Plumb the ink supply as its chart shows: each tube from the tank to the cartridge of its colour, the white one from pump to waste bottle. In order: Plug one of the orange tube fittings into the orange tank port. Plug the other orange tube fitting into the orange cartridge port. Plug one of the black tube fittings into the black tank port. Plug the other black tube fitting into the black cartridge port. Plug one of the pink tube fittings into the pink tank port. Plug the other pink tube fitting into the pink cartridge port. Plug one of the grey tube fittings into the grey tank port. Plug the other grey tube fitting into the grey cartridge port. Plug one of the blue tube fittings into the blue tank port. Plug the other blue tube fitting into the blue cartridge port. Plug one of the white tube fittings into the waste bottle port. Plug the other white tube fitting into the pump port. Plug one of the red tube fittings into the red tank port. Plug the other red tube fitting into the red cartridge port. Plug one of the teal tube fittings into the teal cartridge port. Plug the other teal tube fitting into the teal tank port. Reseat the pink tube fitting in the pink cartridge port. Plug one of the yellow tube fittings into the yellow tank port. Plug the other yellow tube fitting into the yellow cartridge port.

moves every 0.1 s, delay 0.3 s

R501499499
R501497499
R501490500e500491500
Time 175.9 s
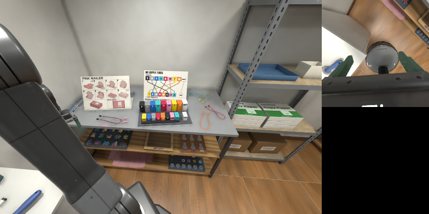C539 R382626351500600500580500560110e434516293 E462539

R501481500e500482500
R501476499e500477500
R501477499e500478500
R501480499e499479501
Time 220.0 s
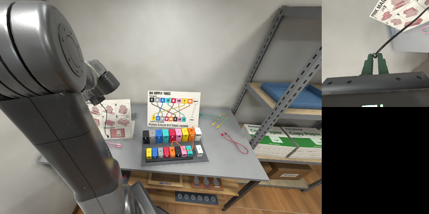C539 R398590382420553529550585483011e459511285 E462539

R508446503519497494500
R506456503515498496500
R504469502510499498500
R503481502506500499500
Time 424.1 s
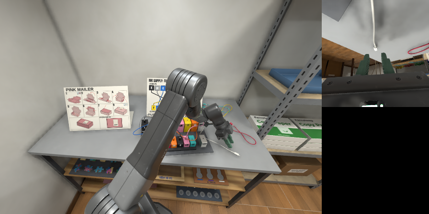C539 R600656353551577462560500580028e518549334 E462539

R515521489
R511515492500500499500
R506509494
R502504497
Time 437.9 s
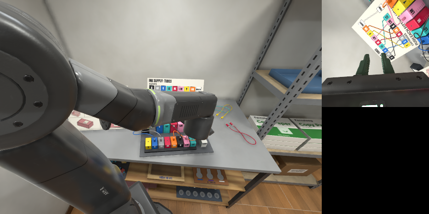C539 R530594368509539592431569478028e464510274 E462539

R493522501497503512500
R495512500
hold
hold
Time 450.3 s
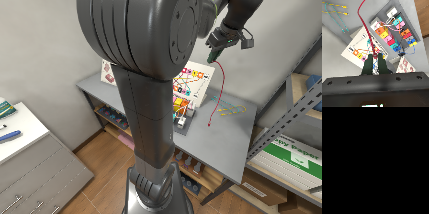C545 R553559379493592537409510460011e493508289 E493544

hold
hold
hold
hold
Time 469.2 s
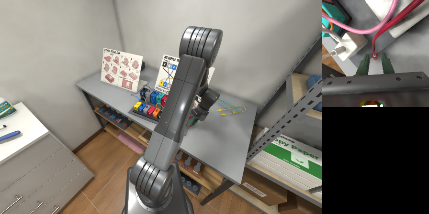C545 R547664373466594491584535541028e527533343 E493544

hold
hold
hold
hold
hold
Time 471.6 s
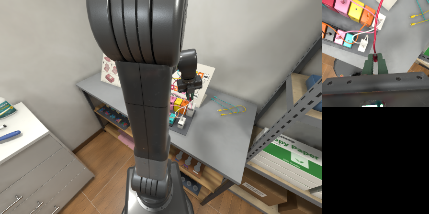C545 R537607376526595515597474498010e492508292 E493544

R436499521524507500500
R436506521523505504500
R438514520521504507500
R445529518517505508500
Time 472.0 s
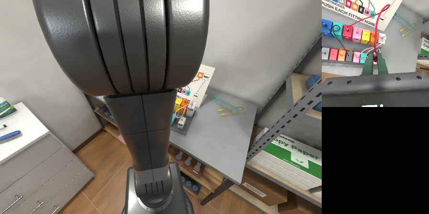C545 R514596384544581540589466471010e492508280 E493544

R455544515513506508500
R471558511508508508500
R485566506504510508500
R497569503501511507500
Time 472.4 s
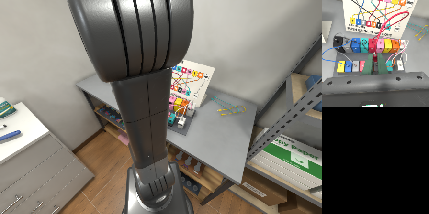C545 R488601393543568559588483455010e488508290 E493544

R502567502500511506500
R506558504499510506500
R508545507499509505500
R510526509
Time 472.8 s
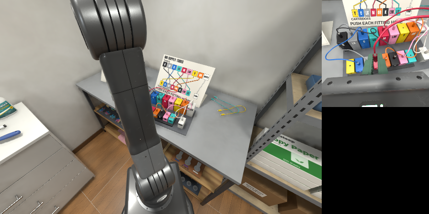C545 R480631396545568558581497441010e473516322 E493544

R509511508499502501500
R506503505500501500500
hold
hold
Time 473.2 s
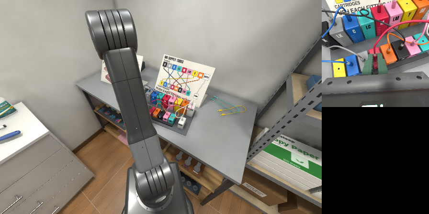C545 R483647399547570553575500433010e470523335 E493544

hold
hold
R501499499
R502499499
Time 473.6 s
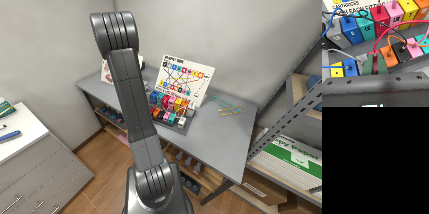C545 R484648400548570553574500433010e470523337 E493544

R502499499
hold
hold
R500499499503502497500
R500498499507505492500
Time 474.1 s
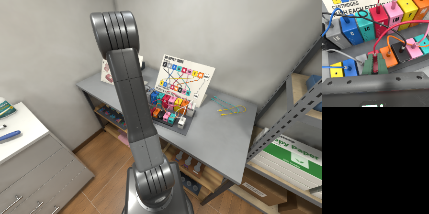C545 R484647400548570553574500433010e471523336 E493544

R500498500512509487500
R500498500515512484500
R500499499513510485500
R500499499509507489500
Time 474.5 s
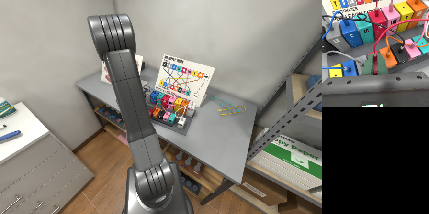C545 R484647400555563554571499429010e468525338 E493544

R501499499505504494500
hold
hold
R501501499
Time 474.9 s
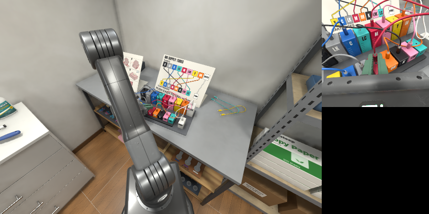C545 R484647400573542555561499420010e455535346 E493544

R501503499
R501506499
R501508499
R501509499
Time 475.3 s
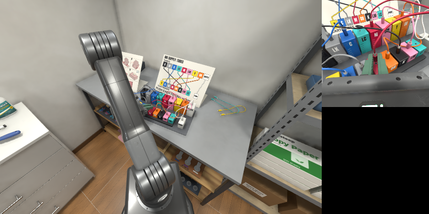C545 R484647400573541555560499420010e454536347 E493544

R501511499500500500500
R501511499
R501510499
R502507499
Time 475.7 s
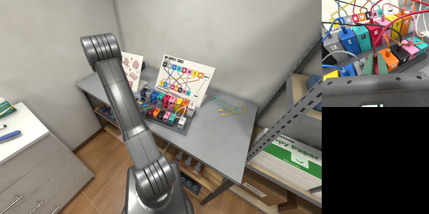C545 R484650400574539555560500420010e452539350 E493544

hold
R502503499
R502499499
hold
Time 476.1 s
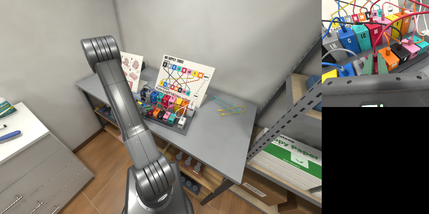C545 R484651401574538556560500420010e452540352 E493544

hold
hold
R501499498500500500511
hold
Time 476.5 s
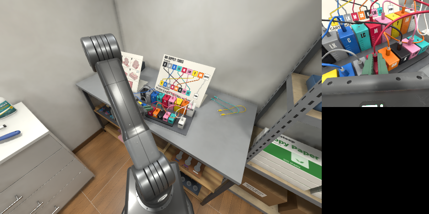C545 R485651400573541555560500420010e453539350 E493544

hold
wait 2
R501499500
R499497498
R495494495
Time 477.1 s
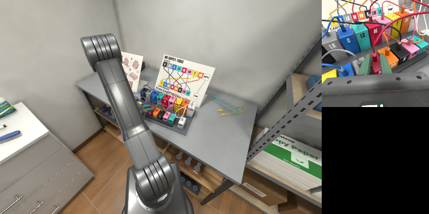C545 R485651400573541555560500420021e453539350 E493544

R491485491501500501507
R490472489503499502500
R495458490506500504500
R505446494510501507500
R513439499513503509500
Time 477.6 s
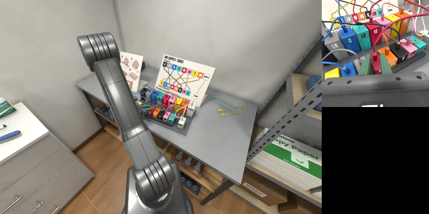C545 R482648398573541555560500420021e452536346 E493544

R519436502515505510500
R520436504516506510500
R521436505517506510500
R524438505517507509500
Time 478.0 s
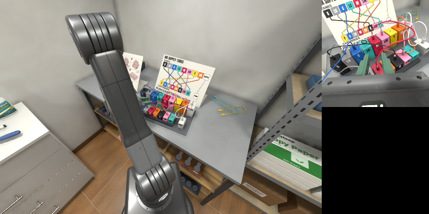C545 R483626396570540560558516421028e462521329 E493544

R530442506516508508500
R537449509515510507500
R547457512513513505500
R555469514509517504500
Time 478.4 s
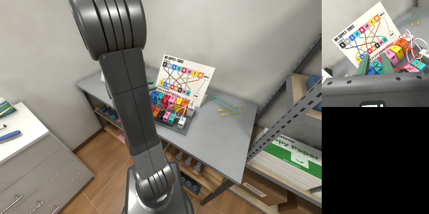C545 R492599398570535562547543423028e478511308 E493544

R560482515505520505500
R562493516501522508500
R564498516499523511500
R564500515499524515500
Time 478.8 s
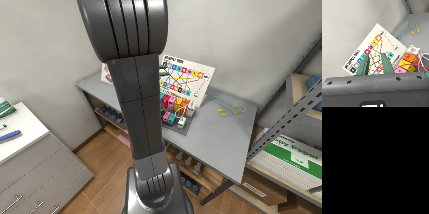C545 R515580403580531551524561425028e486509303 E493544

R563501515500524518500
R561502515501521521500
R560502515503519524500
R560501514506516526500
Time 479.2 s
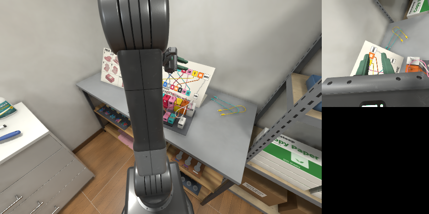C545 R542579409585547523486562423028e490513316 E493544

R559502514508513527500
R558507514510509527500
R557514514511505527500
R553524512511502527500
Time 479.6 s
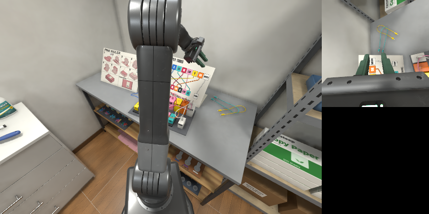C545 R567579415567574507446554436028e501518328 E493544

R547535511511499527500
R538545509511496527500
R529552507512494527500
R521556504513493527500
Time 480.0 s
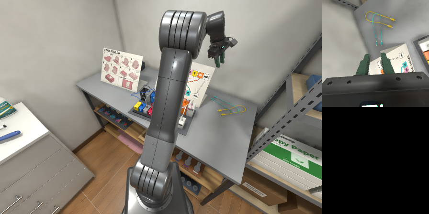C545 R591587421533593516423536447028e520527339 E493544

R517559503514493526500
R515560503514494523500
R515560504515495521500
R514559504516496520500
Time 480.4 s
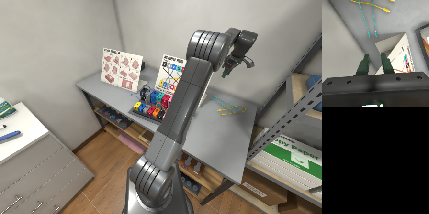C545 R603610424493594534418514445028e541541344 E493544

R514559503516497518500
R510555504513498514500
R506547505510499510500
R501535505507500506500
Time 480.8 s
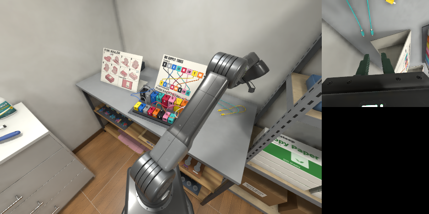C545 R610635426464577552419502441028e560561346 E493544

R498523504504500503500
R497512502
hold
hold
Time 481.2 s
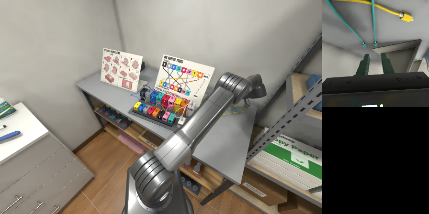C545 R613652428454565561420500440028e567573347 E493544

R499499499
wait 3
R498499499
R497499499
R498499499
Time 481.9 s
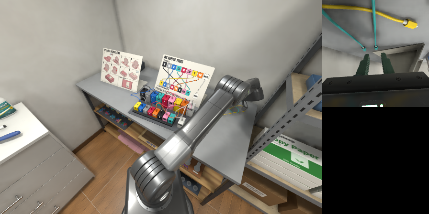C545 R613656429454564561420500440028e568576348 E493544

hold
hold
R497501501500500501495
R495504505
R491510511
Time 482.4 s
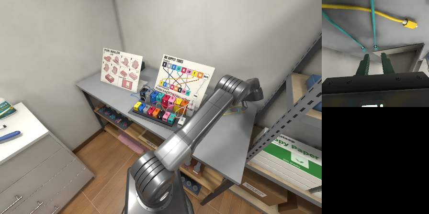C545 R612656429454564561420500440028e568575348 E493544

R488514516
R486517518
R486516517
R489512512
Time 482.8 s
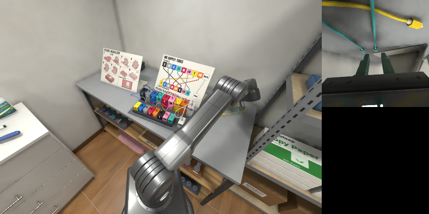C545 R610659432453564561420499440024e567577350 E493544

R493506507
R497502502
R498500500
R499499499500500500477
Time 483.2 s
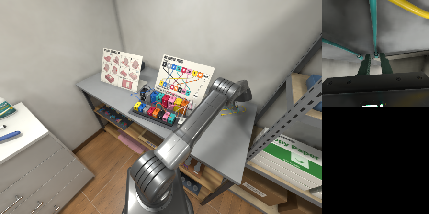C545 R605666439453564561420499440023e566582354 E493544

hold
hold
hold
hold
hold
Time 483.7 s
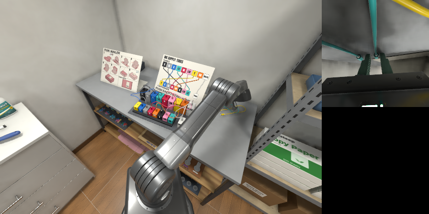C545 R605666439453564561420499440012e565583355 E493544

hold
hold
R499493499
R499485499
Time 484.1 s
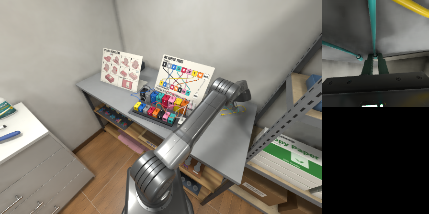C545 R605666439453564561420499440011e565583355 E493544

R500472499501499497500
R500461497503498494500
R502448495504496490500
R503440494504495487500
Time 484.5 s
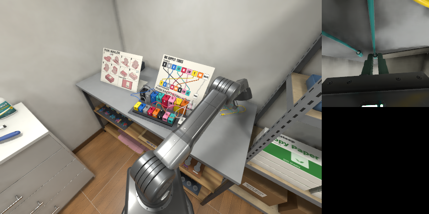C545 R605660439454564561420501440011e564579354 E493544

R504435493504494485500
R504435492504493483500
R505434492505492481500
R505434492505492480500
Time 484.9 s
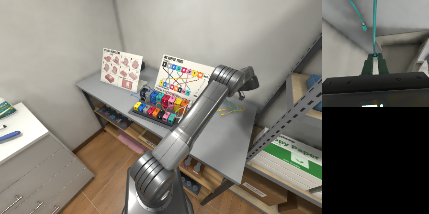C545 R606637437461568562426518435011e558562349 E493544

R505434491505492479500
R505435491505492478500
R505434491504492477500
R506434492504492476500
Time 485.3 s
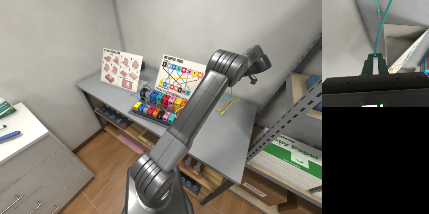C545 R609609434475573563443542429011e549546342 E493544

R505434492504493476500
R505434491504493477500
R505433491504493477500
R505434491504494477500
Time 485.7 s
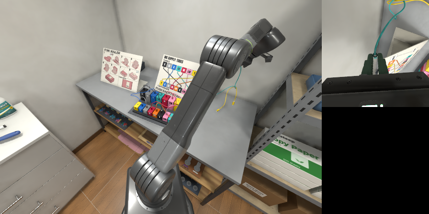C545 R611585431491575565466559427011e543537337 E493544

R505434492504495477500
R505434491504496478500
R505435491505497480500
R505437492505498481500
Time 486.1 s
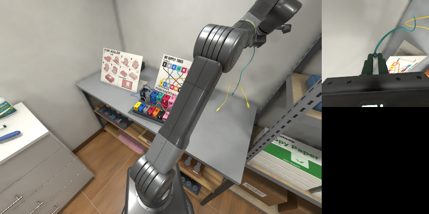C545 R614553428512571570499570429011e534528331 E493544

R504444493505499484500
R503455494504499488500
R502469495503499492500
R501481497503500495500
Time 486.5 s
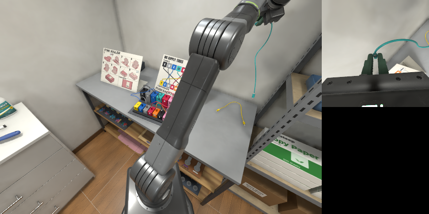C545 R617527425527561574521572433011e531526329 E493544

R500490498
hold
hold
hold
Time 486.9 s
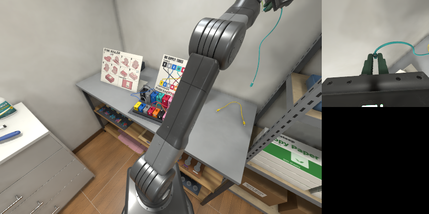C545 R618518423532556577528572436011e531526328 E493544

R498499499500500499500
hold
hold
hold
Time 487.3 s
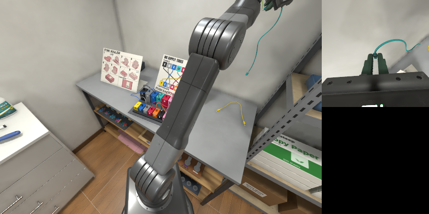C545 R618518423532556577528572436011e531526328 E493544

hold
hold
hold
hold
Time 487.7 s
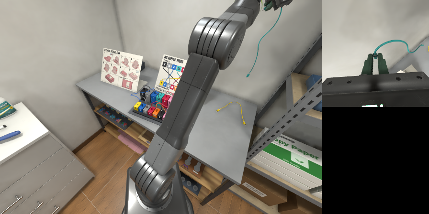C545 R617518423532556577528572436011e531526328 E493544

hold
hold
hold
R498500498
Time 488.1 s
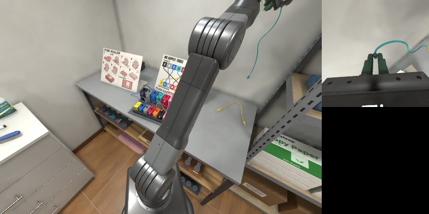C545 R617518423532556577528572436011e531526328 E493544

R498501497
R496503495499500500500
R493507492497500500500
R490512488495500500500
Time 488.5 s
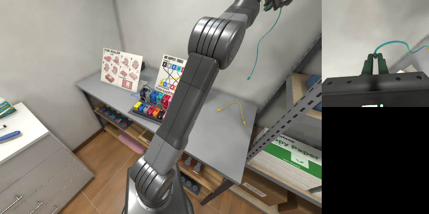C545 R617519423532556577528572436011e530525328 E493544

R487515484493500500500
R484519480491499498500
R482524477488498497500
R479529474486498497500
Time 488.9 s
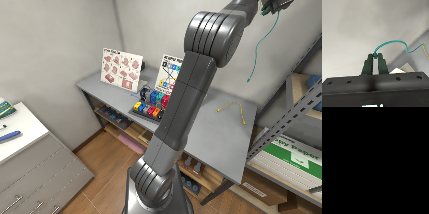C545 R614522420532559574528568433011e527523325 E493544

R476532471484497496500
R473536468482495495500
R472538465481495495500
R473538466480494495500
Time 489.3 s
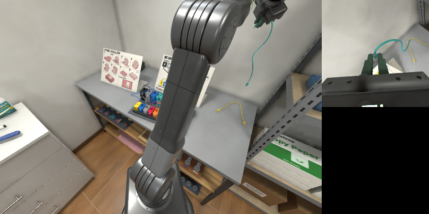C545 R605536409533572561534552421011e516515315 E493544

R474536468481493495500
R477533471482493495500
R479528474484493496500
R482524478486494497500
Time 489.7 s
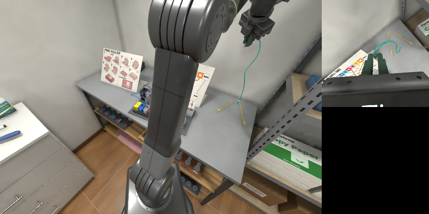C545 R596550397534583545543529414011e509512309 E493544

R485520481488495497500
R488516486491496498500
R490511489494497499500
R494507493496498500500
